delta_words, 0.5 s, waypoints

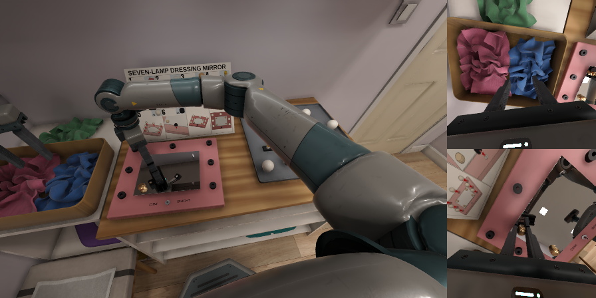R -286 512 399, 0 100 0, 53 0 -85, 23. L -568 413 314, 0 100 0, 90 0 43, 60. Base. Head -19 49. Camera 568, 0 76 65, 100 0 0

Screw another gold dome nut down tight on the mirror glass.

R left 1 cw 70 close 23 B500500500
